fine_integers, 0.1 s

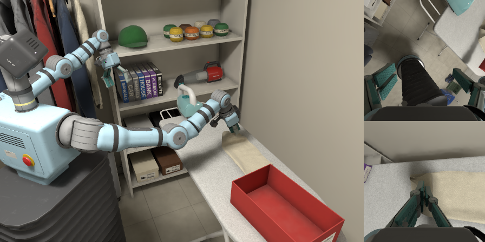R 554 -557 947, 46 -21 -86, -68 -70 -20, 1. L 520 17 1100, -8 -34 -94, -12 -93 35, 120. Camera -480 -766 1624, 78 36 -52, 40 -92 -3
55427,-55727,94718,27765,-12096,8159,122,51995,1703,110050,27770,-1899,-844,12000

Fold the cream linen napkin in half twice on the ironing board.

55500,-55706,94730,27762,-12101,8144,47,52010,1692,110039,27771,-1901,-842,12000
